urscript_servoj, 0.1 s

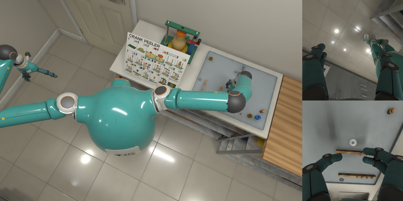R joints 73 133 -111 92 -57 55 -17, 120 -701 60, 1 1 -100, -92 40 -1, 45, tips 0 -32 130, 12 30 131, -12 30 131. L joints 104 127 -71 127 -60 103 -63, 232 430 277, 0 0 -100, 0 -100 0, 126, tips 0 75 145, 12 -74 147, -12 -74 147. Torso joints 477. Base. Camera -232 -150 1131, 30 -3 -95, -9 -100 0
servoj([1.2702, 2.3138, -1.9410, 1.6061, -0.9987, 0.9546, -0.3024]) # right
rq_move(164) # right
set_thumb([0.000, -0.032, 0.130]) # right
set_index([0.012, 0.030, 0.131]) # right
set_middle([-0.012, 0.030, 0.131]) # right
servoj([1.8215, 2.2167, -1.2305, 2.2189, -1.0460, 1.8035, -1.0989]) # left
rq_move(0) # left
set_thumb([0.000, 0.075, 0.145]) # left
set_index([0.012, -0.074, 0.147]) # left
set_middle([-0.012, -0.074, 0.147]) # left
set_torso([0.477])
set_base([0.000, 0.000, 0.0000])

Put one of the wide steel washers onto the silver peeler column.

servoj([1.2691, 2.3097, -1.9484, 1.5984, -0.9922, 0.9500, -0.2999]) # right
set_index([0.012, 0.031, 0.131]) # right
set_middle([-0.012, 0.031, 0.131]) # right
